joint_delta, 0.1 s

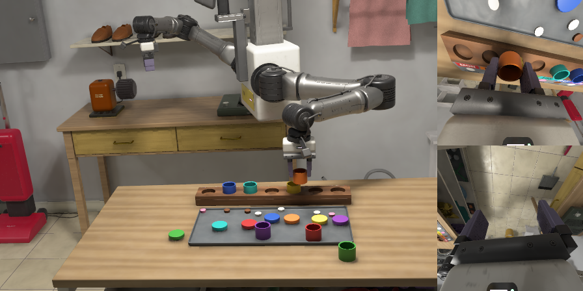R joints 125 51 -101 109 -64 98 -123, 452 -251 330, 0 0 -100, 0 -100 0, 94. L joints 90 141 -92 127 89 -88 58, 73 605 115, 0 0 -100, 96 -29 0, 43. Torso joints 341. Base. Camera 546 2113 763, -14 -93 -33, -98 18 -8

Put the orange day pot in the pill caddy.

R500500500501500500500500 L498514497507499503493495 B500500500
